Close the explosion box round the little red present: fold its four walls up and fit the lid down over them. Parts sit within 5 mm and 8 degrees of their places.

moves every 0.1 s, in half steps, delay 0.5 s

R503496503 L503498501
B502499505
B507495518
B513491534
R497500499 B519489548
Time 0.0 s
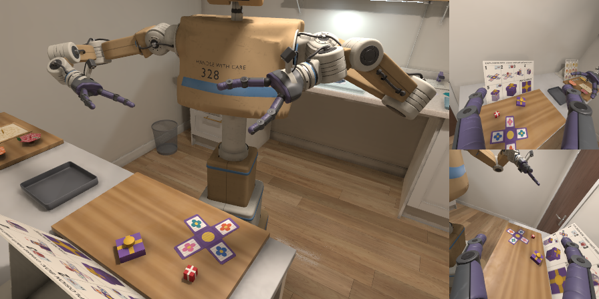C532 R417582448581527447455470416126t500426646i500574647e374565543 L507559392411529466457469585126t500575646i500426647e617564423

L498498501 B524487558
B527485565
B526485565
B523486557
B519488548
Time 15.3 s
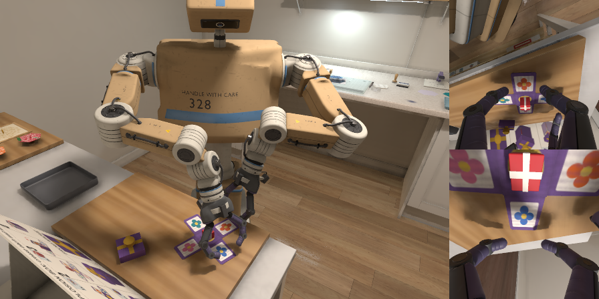C532 R504653375528588462580500560054t500465634i500535635e433580412 L507651407467591475560500420053t500535646i500465646e581590420

hold
Lt500503500i500498501
Lt500512503i500488503
Lt500525503i500475503
Lt500529501i500470501
Lt500524498i500472497
Lt500514497
Lt500510497
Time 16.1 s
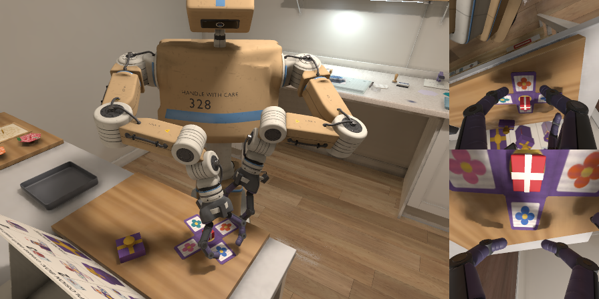C532 R504653375528588462580500560054t500465634i500535635e432580412 L507651407467591475560500420054t500536646i500465646e581590420

hold
Lt500502499i500499500
L498500502t500487500i500512500
R498500504 Le502494498
L500502504t500488500i500511500
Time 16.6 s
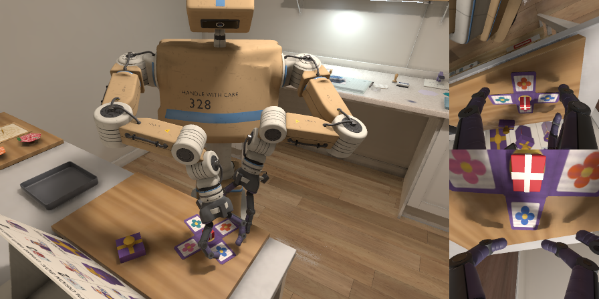C532 R504653375528588462580500560054t500465634i500535635e432580412 L507651407467591475560500420125t500571648i500429647e581590420

R498502502 L500504504t500493499i500510499e504492498
R500502502 L500506504t500494500i500511500e504490498
R500502504 L500506502t500495500i500511500e504492498
R498502504 L500506502t500494500i500512499e502496500
R498502502 L500506502t500493500i500511495e500494500
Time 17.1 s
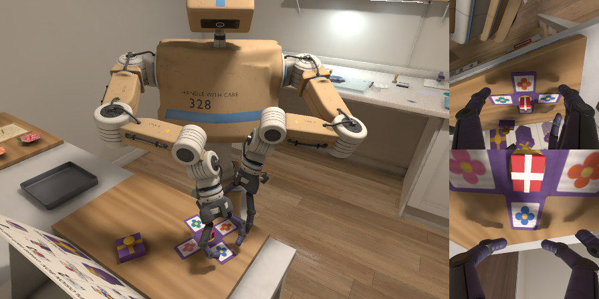C532 R504653375528588462580500560054t500465634i500535635e432580412 L507651407467591475560500420109t500564646i500437647e581590420

R498502502 L500506502t500492500i500512490e504490498
R500502504 L498506502t500492500i500506494e502492498
R500500504 L498506502t500492496i500505493e500496500
R500500502 L498504504t500492493e500492498
R498500502 L500502504t500493491
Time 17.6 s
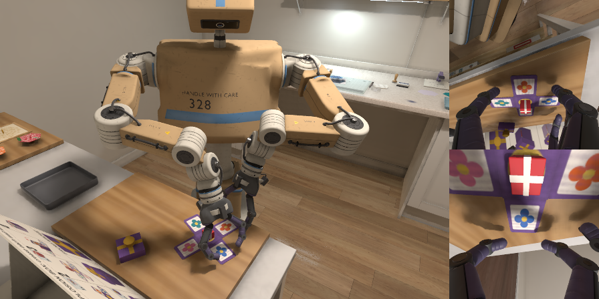C532 R504655375528588462580500560054t500465634i500535635e432581412 L507654407467591475560500420087t500555646i500451647e581588420

Lt500495493
Lt500497495
R500498502 Lt500498500i500502499
L498498502t500498503i500506498
Lt500499500i500499500
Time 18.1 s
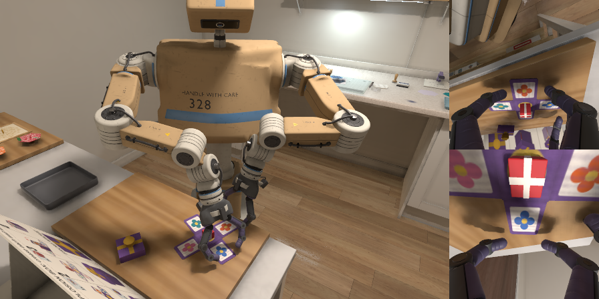C532 R504656375528588462580500560054t500465634i500535635e432582412 L507656407467591475560500420059t500540641i500465636e582586419

Lt500500498
Lt500500497i500497501
R498498504 L500498504
R498506504 L500506502500500498500t500500499
R498512502500498500500 L500512502
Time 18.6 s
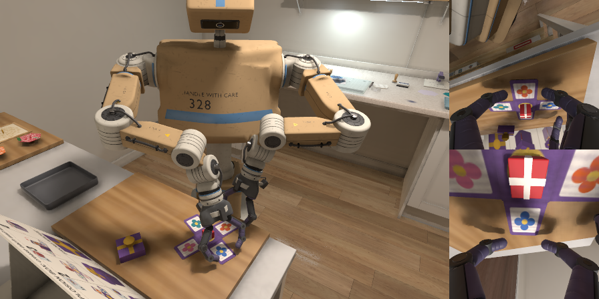C532 R504656375528588462580500560054t500465634i500535635e432582412 L507656407467591475560500420052t500536637i500467634e582586419

R498512502 L500512502
R498510502 L500510502
R500506502 L498506502
R500504502 L498504502
hold
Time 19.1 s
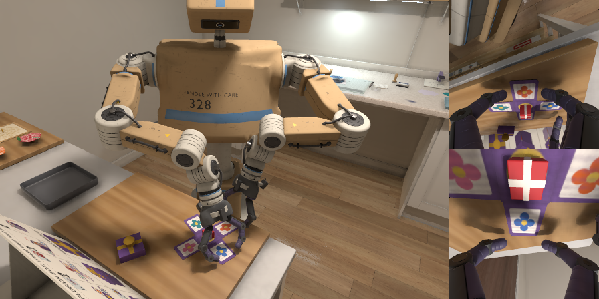C532 R504657375528588462580500560054t500465634i500535635e432582412 L507657407468591476560500420053t500535634i500465635e581586419

hold
R498502502t500504498i500494496 L500504504t500496497i500505496
R498504502t500501500i500498500 Lt500499500i500501500
R498504504t500504499i500495499 L500504502t500497499i500505499
R500504506t500504499i500496500 L500504504t500497499i500505499
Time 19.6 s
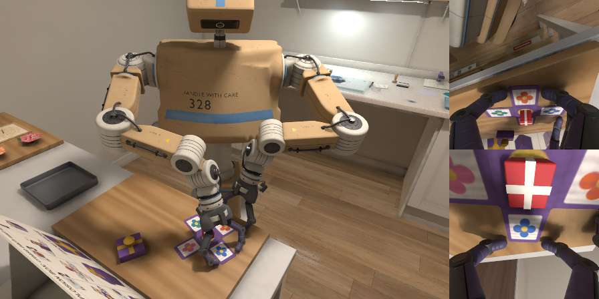C532 R504660375529588463580500560054t500465634i500535635e432584413 L507660407468591476560500420053t500535634i500465635e581588420

Ri500496499 Lt500497499
hold
Rt500501499i500498499 Lt500496497i500505497
Lt500496498
Rt500503498i500495497
